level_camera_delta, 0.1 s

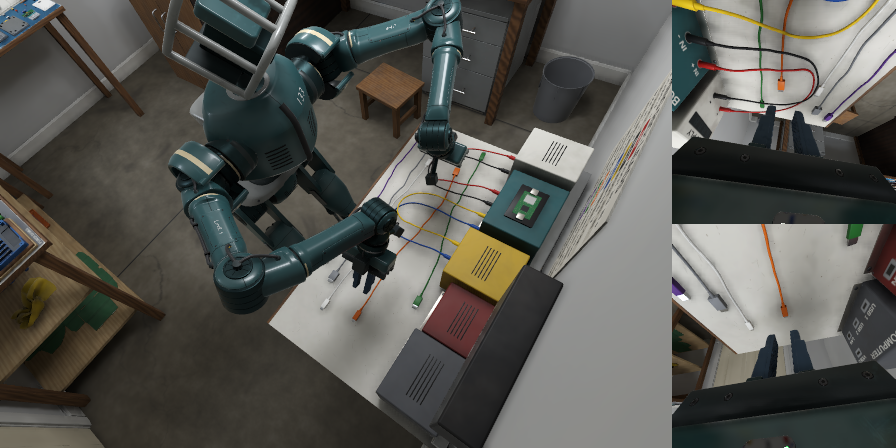R -73 869 314, -26 89 -38, 82 0 -57, 19. L 172 852 653, 28 89 37, -81 1 58, 24. Base. Camera 982, -14 86 48, 99 15 0

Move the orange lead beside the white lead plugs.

R500500500 L500500500 B499477501
